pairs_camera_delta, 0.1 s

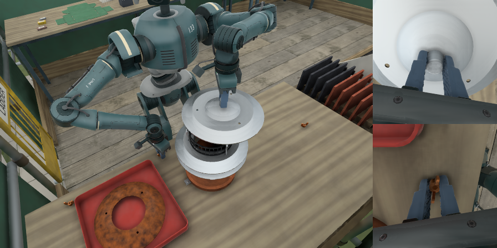R -115 141 995, 7 68 73, -70 -49 52, 14. L 120 -76 710, 6 68 73, -3 -73 68, 23. Base. Camera 829, -7 -68 -73

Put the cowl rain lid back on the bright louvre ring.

R: position x=+0 y=+0 z=+0 grip=-14 | L: position x=-29 y=+26 z=-13 rotation rx=-0.3 ry=+0.1 rz=+0.1 grip=-23
